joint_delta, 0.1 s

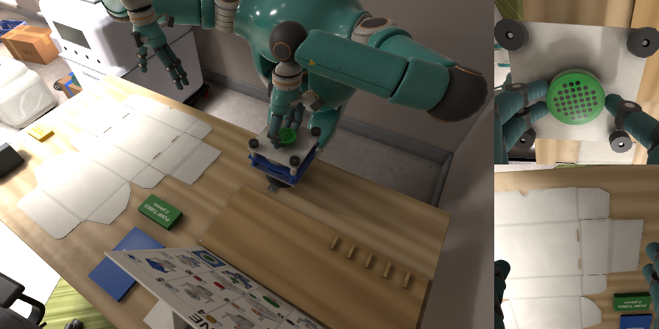R joints 116 77 -44 114 112 -115 -19, 439 -220 957, 0 0 -100, 0 100 0, 126, tips 0 -75 146, 12 74 147, -12 74 147. L joints 124 72 -62 123 110 -100 -98, 416 149 893, 0 0 -100, 100 0 0, 53, tips 0 36 145, 12 -35 147, -12 -35 147. Torso joints 292. Base. Camera 882 392 1406, -51 -40 -77, -55 83 -7

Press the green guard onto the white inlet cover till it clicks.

L501500501499502499500483t500496499i500503500m500503499
